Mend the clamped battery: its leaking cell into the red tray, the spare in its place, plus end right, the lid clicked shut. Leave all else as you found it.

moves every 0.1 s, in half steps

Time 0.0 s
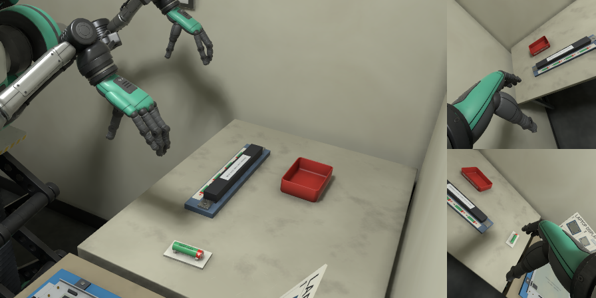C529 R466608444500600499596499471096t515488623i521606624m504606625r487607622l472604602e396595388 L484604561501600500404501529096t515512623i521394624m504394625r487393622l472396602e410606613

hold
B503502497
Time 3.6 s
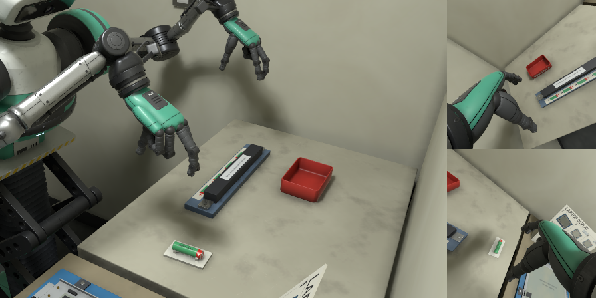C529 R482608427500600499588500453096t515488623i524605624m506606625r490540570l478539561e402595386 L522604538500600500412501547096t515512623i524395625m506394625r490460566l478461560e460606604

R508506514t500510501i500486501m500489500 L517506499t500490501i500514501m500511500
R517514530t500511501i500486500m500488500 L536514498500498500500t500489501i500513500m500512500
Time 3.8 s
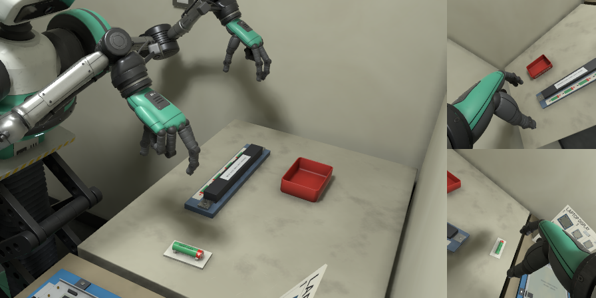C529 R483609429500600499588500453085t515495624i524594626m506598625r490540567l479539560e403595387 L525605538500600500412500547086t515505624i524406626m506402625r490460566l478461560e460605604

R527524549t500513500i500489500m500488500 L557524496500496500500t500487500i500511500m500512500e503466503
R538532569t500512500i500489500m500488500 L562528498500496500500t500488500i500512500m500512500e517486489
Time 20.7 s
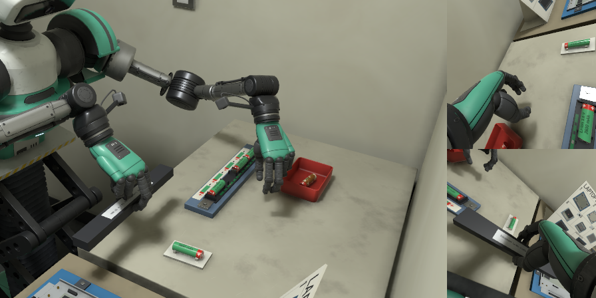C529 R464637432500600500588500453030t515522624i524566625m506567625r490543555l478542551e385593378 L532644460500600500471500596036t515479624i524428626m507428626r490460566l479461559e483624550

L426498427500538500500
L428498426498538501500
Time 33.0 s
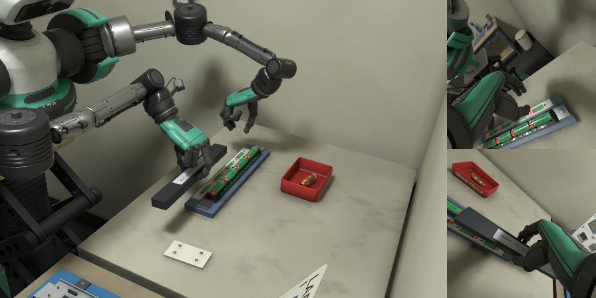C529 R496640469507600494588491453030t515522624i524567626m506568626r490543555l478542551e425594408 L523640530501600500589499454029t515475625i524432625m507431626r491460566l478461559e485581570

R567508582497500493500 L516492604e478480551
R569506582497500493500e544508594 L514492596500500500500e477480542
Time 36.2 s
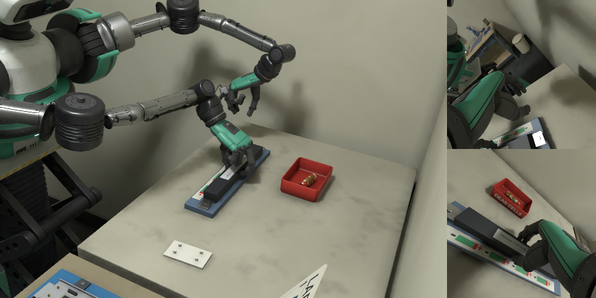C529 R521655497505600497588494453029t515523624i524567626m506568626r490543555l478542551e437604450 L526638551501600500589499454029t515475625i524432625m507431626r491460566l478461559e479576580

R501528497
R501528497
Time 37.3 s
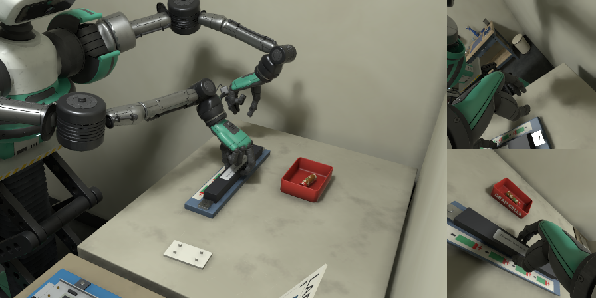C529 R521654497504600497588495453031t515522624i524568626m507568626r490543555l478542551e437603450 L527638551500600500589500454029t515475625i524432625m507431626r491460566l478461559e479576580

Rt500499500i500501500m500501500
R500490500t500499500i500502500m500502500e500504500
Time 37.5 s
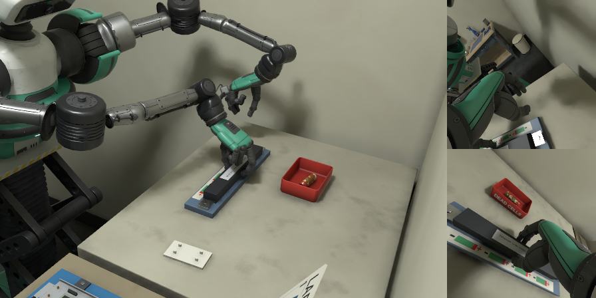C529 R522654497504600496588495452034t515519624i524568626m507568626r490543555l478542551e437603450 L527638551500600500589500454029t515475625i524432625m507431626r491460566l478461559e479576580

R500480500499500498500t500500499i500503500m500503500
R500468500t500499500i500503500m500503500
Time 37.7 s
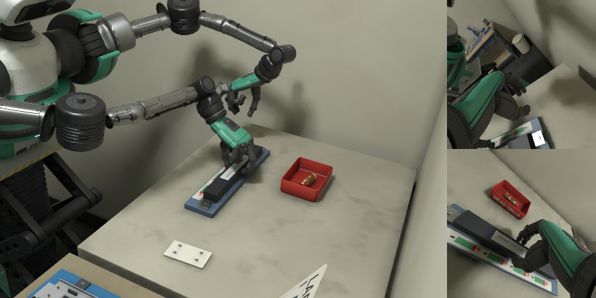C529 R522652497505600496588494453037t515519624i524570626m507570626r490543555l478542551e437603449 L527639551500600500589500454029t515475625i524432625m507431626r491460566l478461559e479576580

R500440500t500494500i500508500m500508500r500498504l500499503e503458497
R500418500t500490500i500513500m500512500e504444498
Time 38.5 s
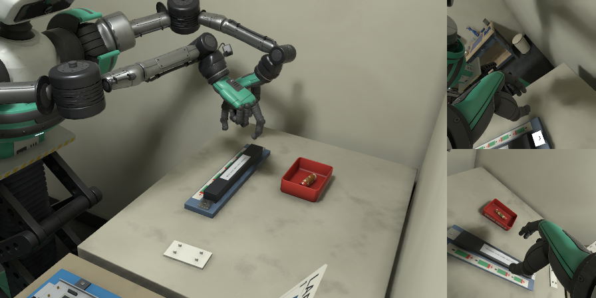C529 R522626497505600496588494452070t515504624i524589626m507589626r490541565l478539558e437586450 L526639551500600500589500454029t515475625i524432625m507431626r491460566l478461559e479576580

Rr500500501l501500501
hold
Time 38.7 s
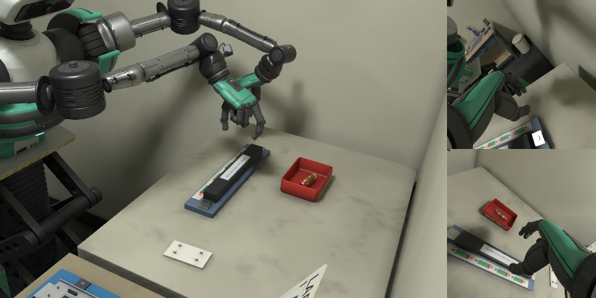C529 R522626497505600496588494452070t515504624i524589626m507589626r490541565l479539559e437586450 L527639551500600500589500454029t515475625i524432625m507431626r491460566l478461559e479576580

Rr500500501
hold
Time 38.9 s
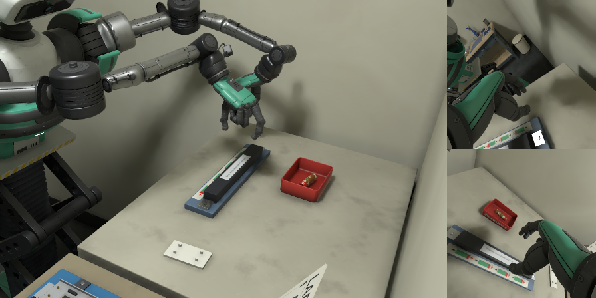C529 R522626497505600496588494452070t515504624i524589626m507589626r490541566l479539559e437586450 L527639551500600500589500454029t515475625i524432625m507431626r491460566l478461559e479576580

hold
hold
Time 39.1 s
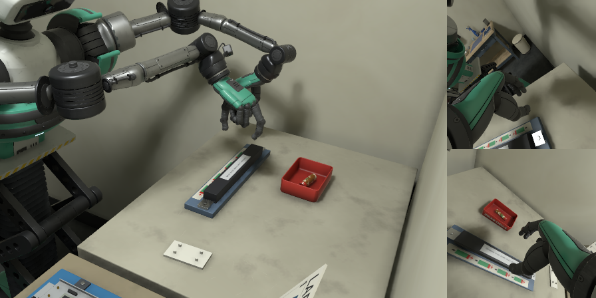C529 R522626497505600496588494452070t515504624i524589626m507589626r490541566l479539559e437586450 L527639551500600500589500454029t515475625i524432625m507431626r491460566l478461559e479576580

hold
hold
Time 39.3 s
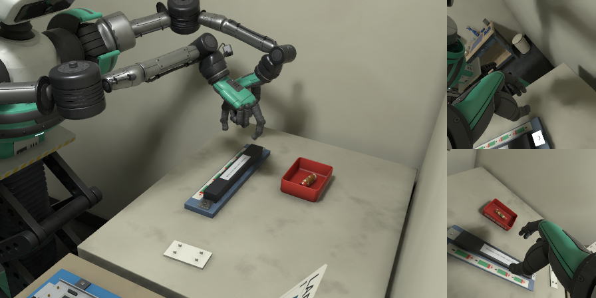C529 R522626497505600496588494452070t515504624i524589626m507589626r490541566l479539559e437586450 L527639551500600500589500454029t515475625i524432625m507431626r491460566l478461559e479576580

done
